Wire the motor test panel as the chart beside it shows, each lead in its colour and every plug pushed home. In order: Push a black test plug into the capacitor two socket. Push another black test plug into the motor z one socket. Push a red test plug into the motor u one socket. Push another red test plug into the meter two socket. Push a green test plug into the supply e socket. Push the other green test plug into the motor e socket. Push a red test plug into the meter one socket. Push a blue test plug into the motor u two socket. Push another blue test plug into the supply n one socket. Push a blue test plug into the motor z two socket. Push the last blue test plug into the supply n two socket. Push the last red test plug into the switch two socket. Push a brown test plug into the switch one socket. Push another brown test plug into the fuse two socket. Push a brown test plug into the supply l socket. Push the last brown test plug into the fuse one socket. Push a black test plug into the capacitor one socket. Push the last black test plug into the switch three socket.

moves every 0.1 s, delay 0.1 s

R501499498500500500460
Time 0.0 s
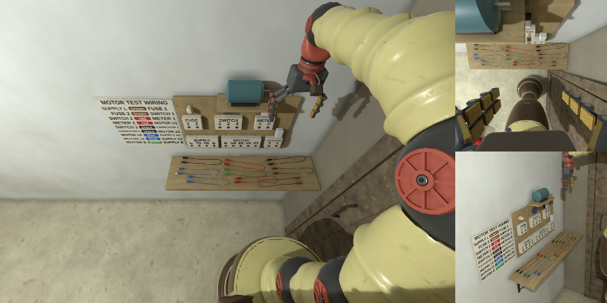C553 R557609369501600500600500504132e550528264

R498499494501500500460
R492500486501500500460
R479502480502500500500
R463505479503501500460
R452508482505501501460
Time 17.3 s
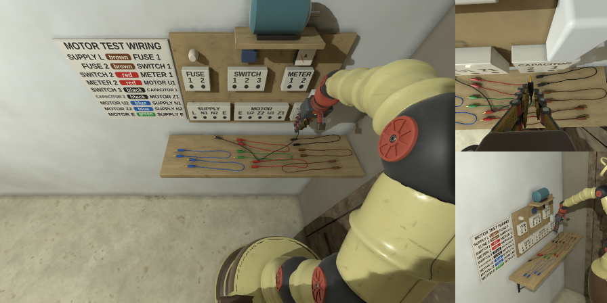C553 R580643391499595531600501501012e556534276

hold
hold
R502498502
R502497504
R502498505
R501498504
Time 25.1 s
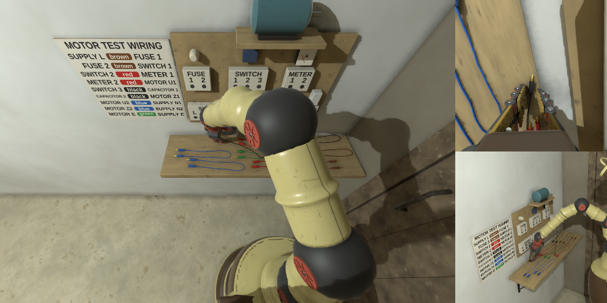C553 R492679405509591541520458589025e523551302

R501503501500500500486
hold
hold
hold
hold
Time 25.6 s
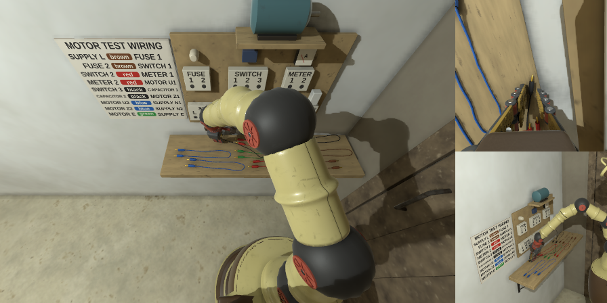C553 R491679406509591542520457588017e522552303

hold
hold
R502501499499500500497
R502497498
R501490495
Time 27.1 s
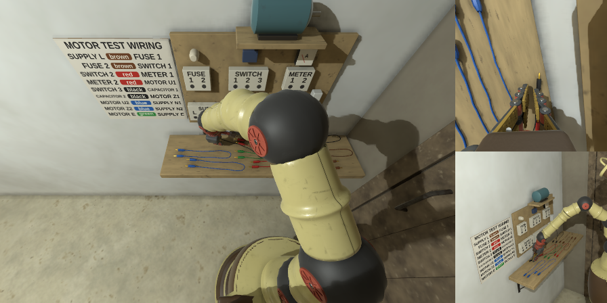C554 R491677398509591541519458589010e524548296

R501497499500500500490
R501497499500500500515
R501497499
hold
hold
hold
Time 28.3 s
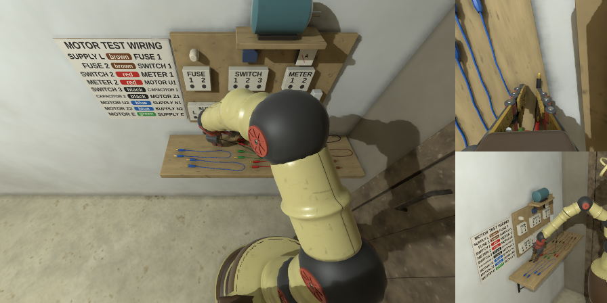C554 R491676397509591541519458589025e524547295

R499481491
R499479490
R499485493
hold
R501498500
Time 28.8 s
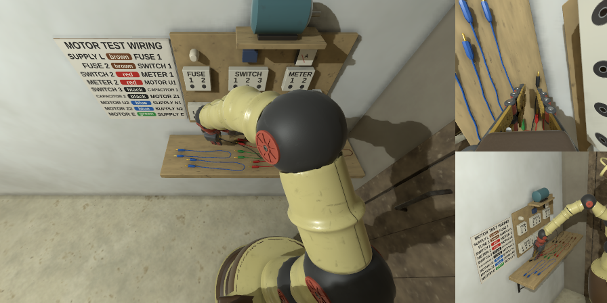C553 R490669394509591541519458589025e526544291

R501498500
hold
hold
R501498498
R501498498
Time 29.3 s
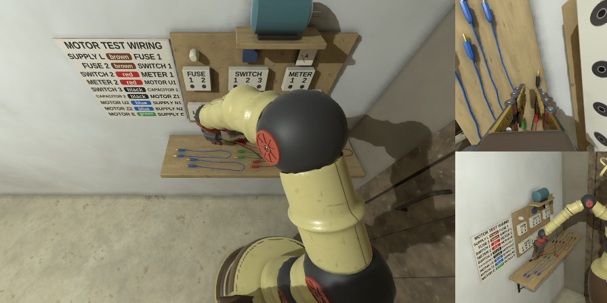C554 R490669394509591541519458589025e526544291

hold
hold
R501501505500503500500
R502504512500506500500
R502507516500508500500
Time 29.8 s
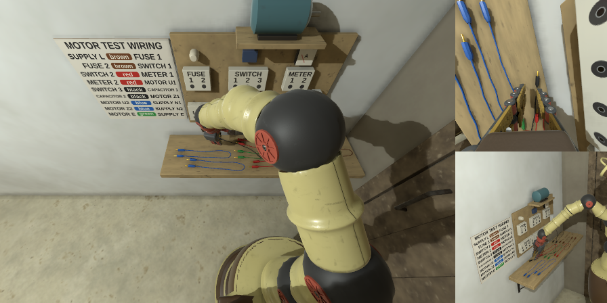C553 R490670396511591540523458588025e525546293

R502506515501507500500
R502502509501505500500
hold
hold
hold
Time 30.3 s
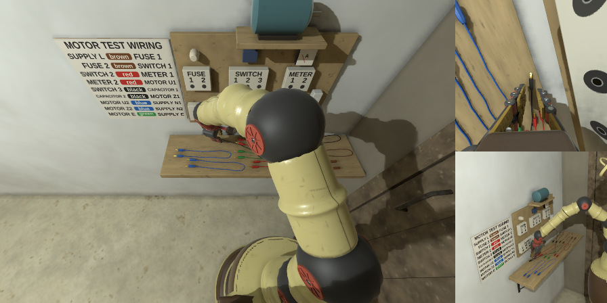C554 R491672400514591540529458586025e523548297

hold
hold
R500499500
R500499500
hold
hold
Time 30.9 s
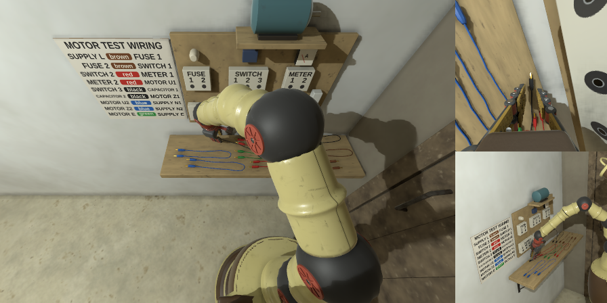C554 R490672401514591540529458586025e523548297

hold
R502503502500499500500
R503508504
R504512506500499500500
R504511507
R504510505
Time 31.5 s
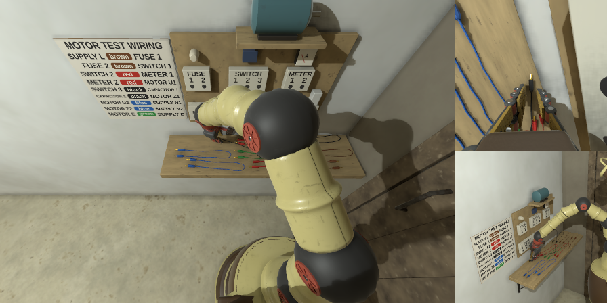C554 R491676403513591540528458586025e522551300

R503509503
R501505501
R501504501501499501485
hold
R501504501500500500500
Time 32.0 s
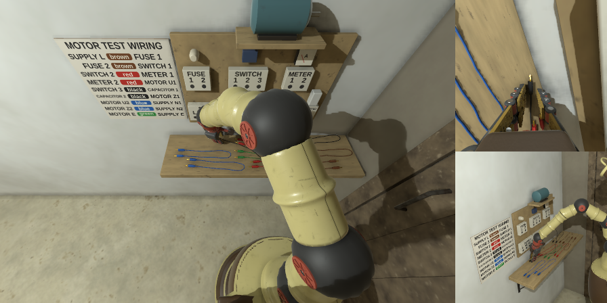C553 R492679405512591540528458586025e521552303

hold
hold
hold
R501500498
R501500492
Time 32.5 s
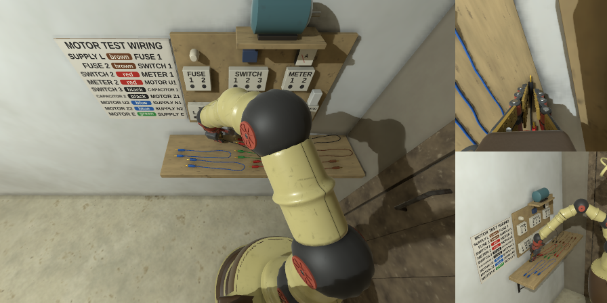C553 R492679405513590541528457586012e521552303

R500499486
R500500482
R500500483500500500507
R501500489
hold
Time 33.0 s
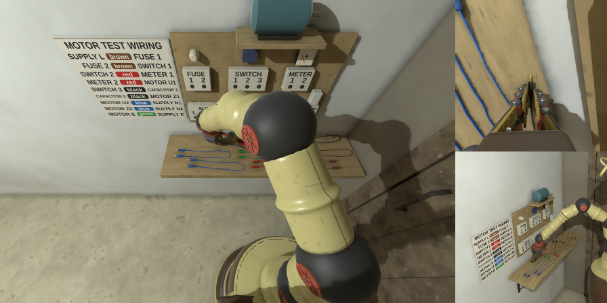C554 R491679399513590541528457586012e522550298

hold
hold
hold
R501501499499500500500
R501500500496500501500
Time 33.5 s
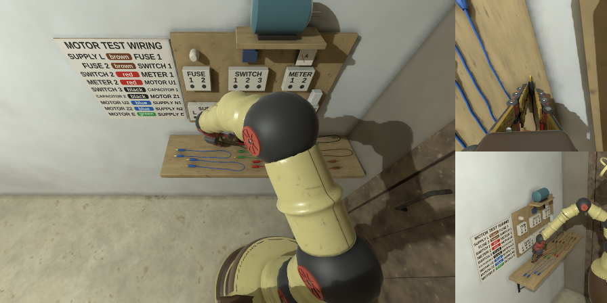C553 R491679398513590541528457586018e522550299

R502500502493500503500
R502500502491500503500
R501501502491500503500
R501502501494500502500
R501503500498500501481
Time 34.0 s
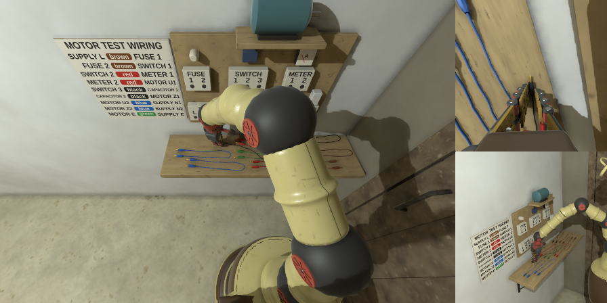C554 R491680399509595528529470591018e522551303

hold
hold
hold
R501502501
hold
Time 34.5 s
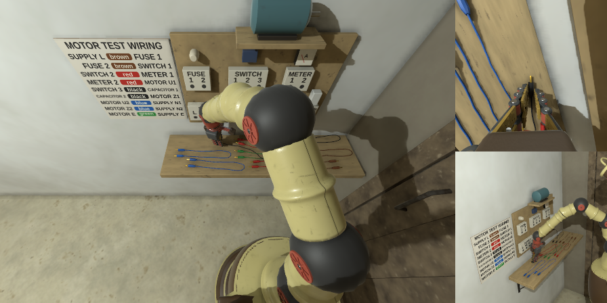C553 R491680399509596528529471591013e522551304

hold
hold
hold
hold
R502491498501502501500
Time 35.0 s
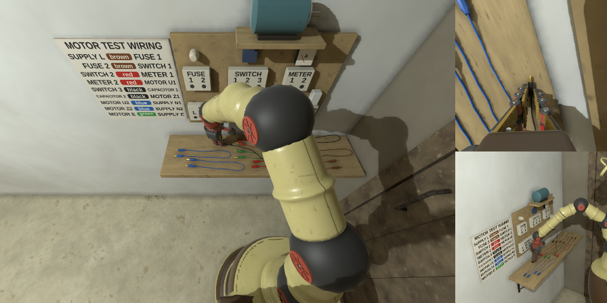C553 R491680399509596528529471591012e522551304

R503479495501504502500
R508465492502509504500
R515460489502514506500
R521466490502517507500
R524475491502518507500
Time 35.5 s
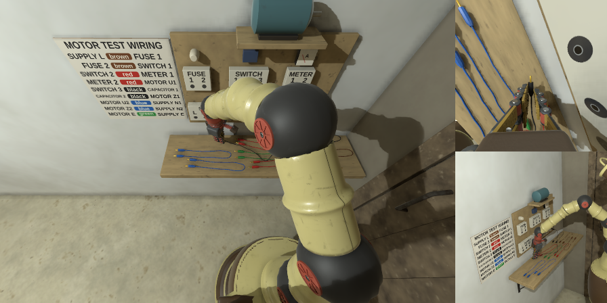C554 R495667396507595530544470585012e529543293

R527480492502519507500
R529480490502519507500
R534478488502519507500
R537478486502519507500
R542477485502519508500
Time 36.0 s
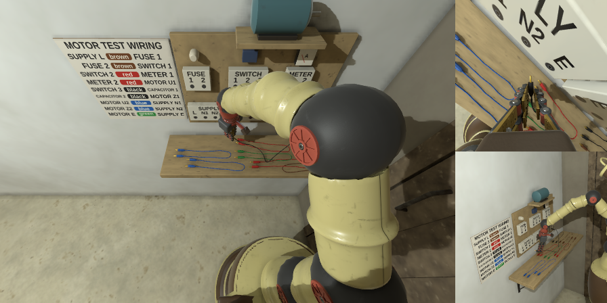C554 R510657391505595532573475563012e538537281

R546476484502519507500
R549475485501519507500
R551476486501518507500
R553478489501519508500
R554480492501519508500
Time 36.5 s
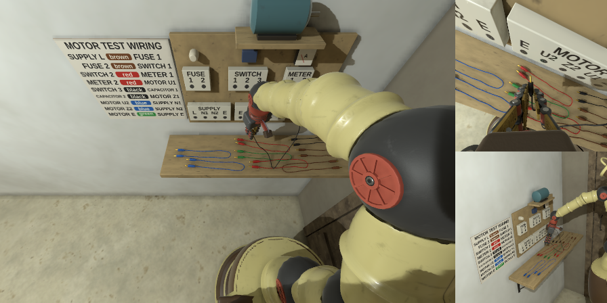C553 R534645384501594534593486535012e547533266

R553483498501519507500
R550487503501518506500
R541497510501515505500
R530505516501511504500
R517509516501507502500
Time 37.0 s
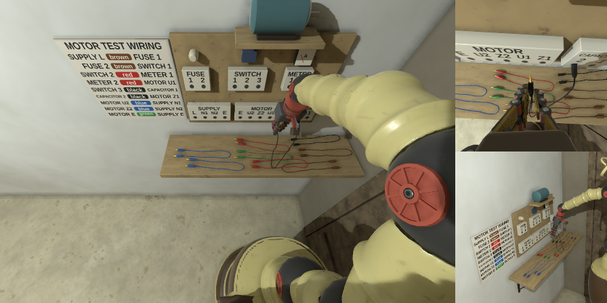C553 R558640386500594535600498505012e550533267

R507508512501504501500
R501503505
hold
hold
hold
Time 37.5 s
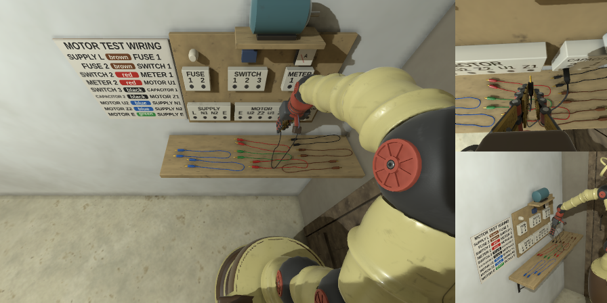C553 R560643390500593536600500500012e551533270

R502499504500499500500
R502498508500498500500
R502498508
R501498505
R500498503
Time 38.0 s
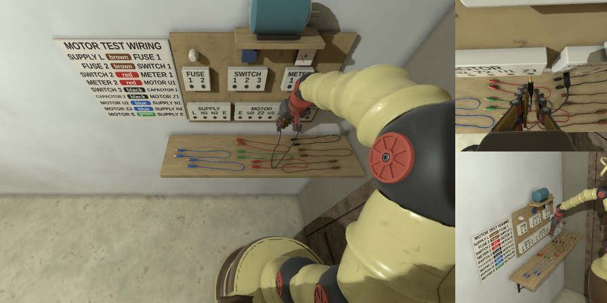C554 R561643393499593536600500502012e551534273

R500497502
R500495502
R501494501
R501491500
R500490501
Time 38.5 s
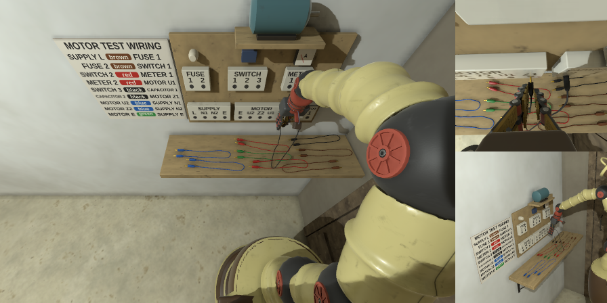C554 R561642393499594535600500502012e551534274

R500489502
R501490503
R501492505
R501494507
R500495509
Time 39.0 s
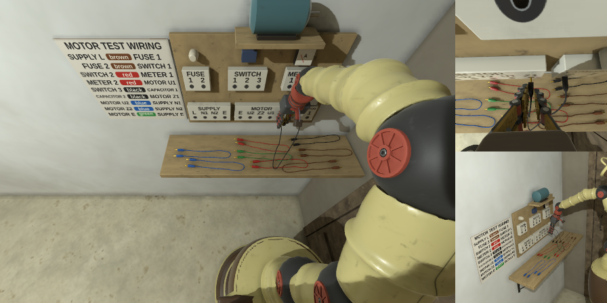C553 R561640395499594535600500502012e551534275

R500496510
R500496511
R500496512
hold
hold
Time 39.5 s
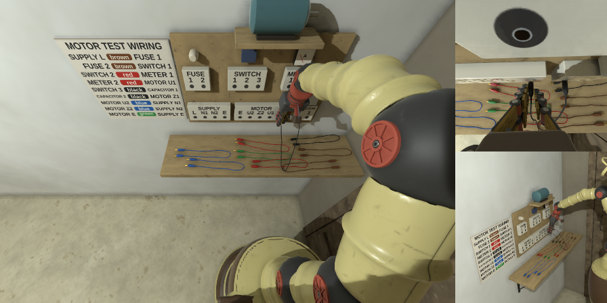C553 R561640398499594534600500502012e551534279

R500498504
R500499501
R500499500
hold
hold
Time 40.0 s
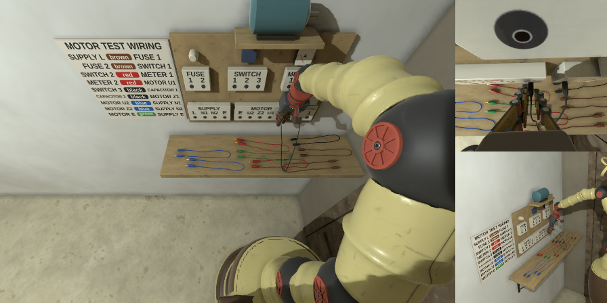C553 R561640397500594535600500502012e551534277

R500498501501500501514
R500498501501500501509
hold
hold
hold
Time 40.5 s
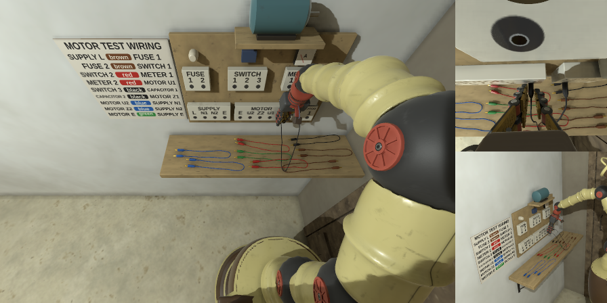C554 R561640397499593536600500502021e551534276

hold
R501494495
R501488491500499499500
R499481485499496498500
R495476478499491496500
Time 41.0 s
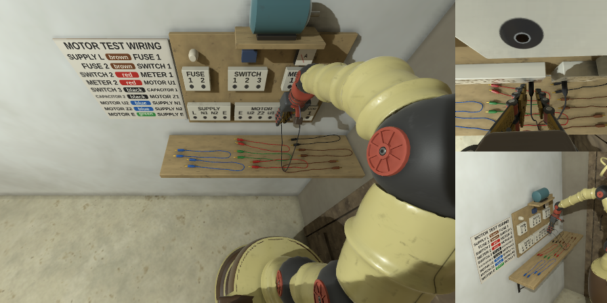C554 R561637395499593536600500503021e551533271

R490480478498486494500
R486489484498483493500
R482502493497482492500
R479510497497482492500
R475515499497482493500
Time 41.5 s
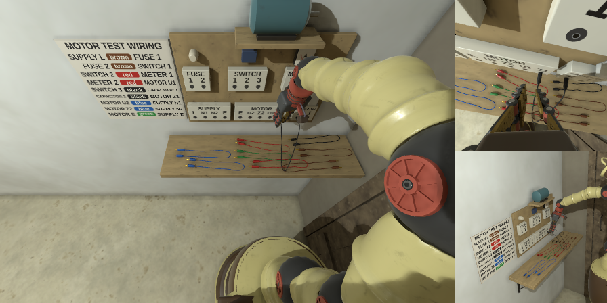C553 R554632388501594533595488530021e549532267

R471518500498482493500
R467524502498481493500
R463530504497481493500
R463532506497481494500
R465531506497481494500
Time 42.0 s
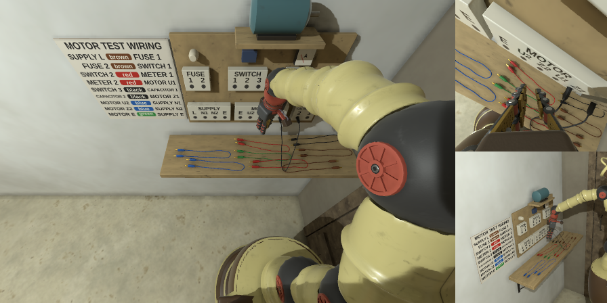C553 R537645389504596529578479559021e545534276

R470528505498481494500
R475524504498482494500
R481521503497482495500
R485518502497481495500
R490519503498482495500
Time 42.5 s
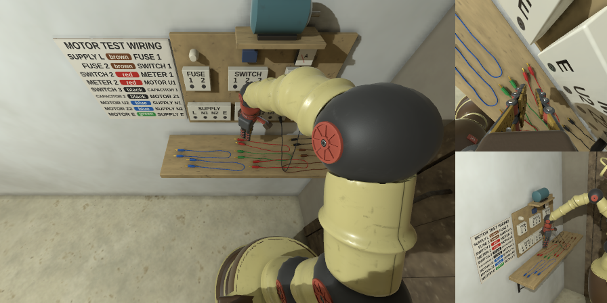C554 R523659392506597525551476582021e540539287

R494524504498483495500
R498526504498487497500
R500523504499492498500
R501513503
R501504500500499500500
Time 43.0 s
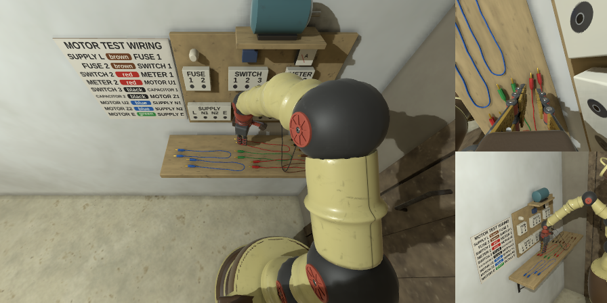C554 R521671394507597523529476593021e537543295

hold
hold
hold
R502503501
R503508502501500500500
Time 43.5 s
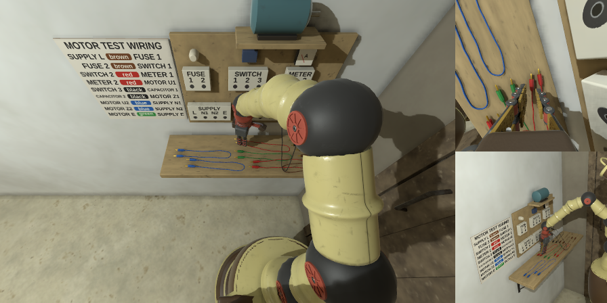C554 R521672394507597523529476593021e537544296

R504511503
R503512503
R503511502
R502509501
R501506501
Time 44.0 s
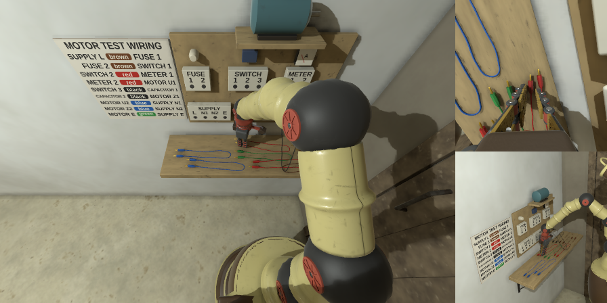C554 R522678396507597523529476593021e537546299

R501504500
R501502499
hold
R501502499500499500480
hold
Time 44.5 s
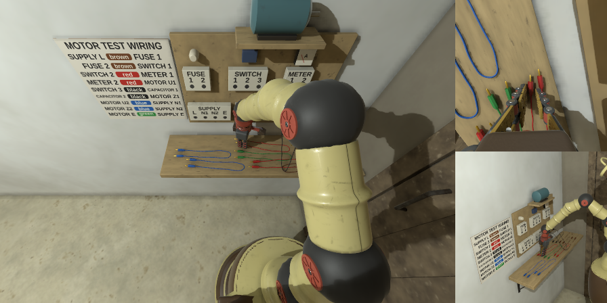C553 R522679397507597523529476593021e536547301

hold
hold
hold
hold
hold
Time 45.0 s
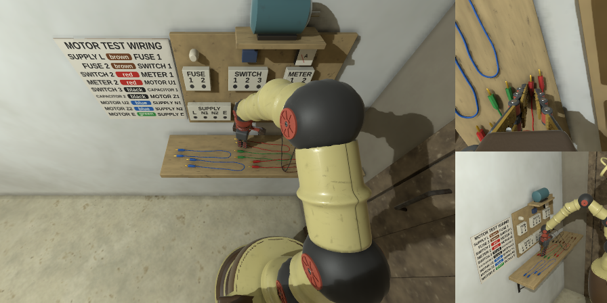C553 R522680397507597523528476593013e536547301

hold
hold
hold
hold
hold
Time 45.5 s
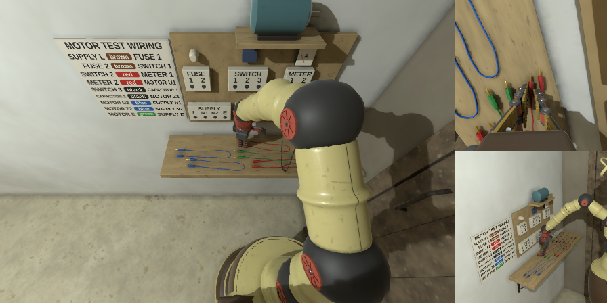C553 R522680397507597523528476593012e536547301

R501490498501502501500
R502479496501504501500
R502467493502508503500
R503462491502512504500
R506466491502515505500
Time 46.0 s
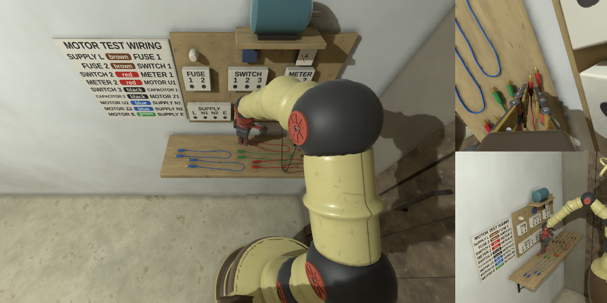C554 R522669394506597525539474588012e539542292

R508474492502517505500
R509479492502518506500
R511478492502518506500
R514476490503517506500
R518474488503517506500
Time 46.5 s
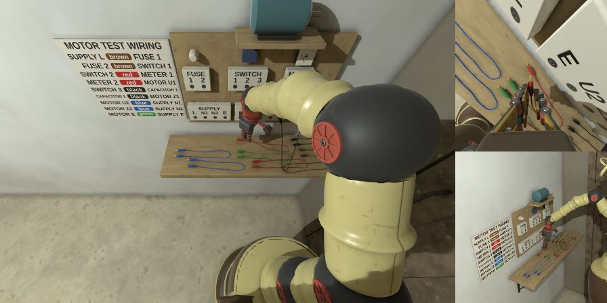C554 R527657390504596528566476571012e542537282

R522471486502518506500
R526469485502518506500
R528468485502517507500
R530469485502517507500
R527474489502517506500
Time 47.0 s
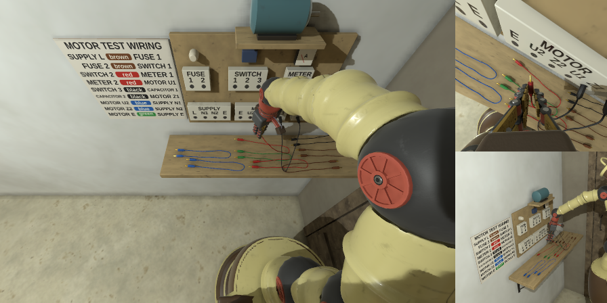C553 R540642383502595532587483546012e547532266

R522481492502517506500
R517489496502517506500
R513493500502518507500
R510498504502517507500
R508502507502516507500
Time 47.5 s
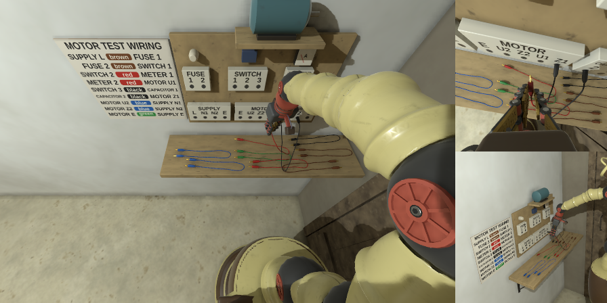C553 R548637383501594535598493516012e549532262

R505509512501513506500
R503513516501510504500
R502513515501506502500
R502508510501503501500
R501502504
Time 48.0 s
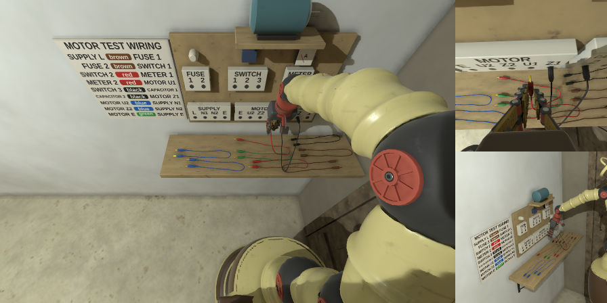C554 R549643389500593536600500501012e549533269

hold
hold
hold
R502499503
R503499507500500501500
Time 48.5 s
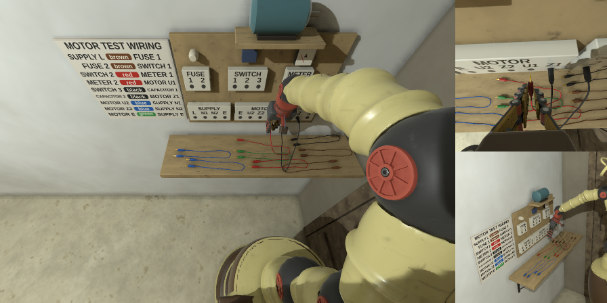C553 R549643390500593536600500500012e549533270

R503498508
R502498505
R501497503
R500497502
R500495502
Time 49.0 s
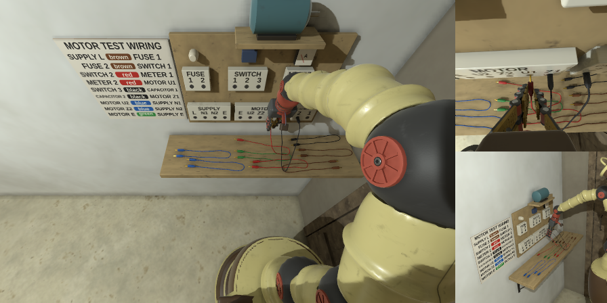C553 R550643393499593536600501501012e549534273

R501494501
R501492501
R501490501
R501489502502500500500
R501490503
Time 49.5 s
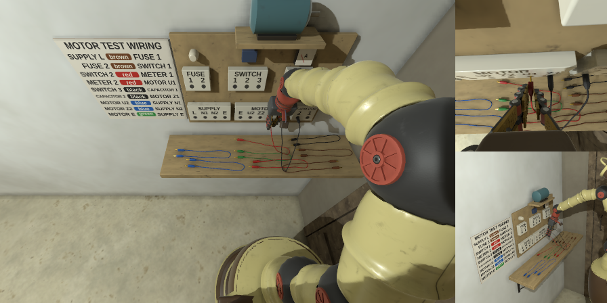C553 R550641393499594535600501501012e549534273

R501493505
R501496506
R501497507
R501497508
R501497510
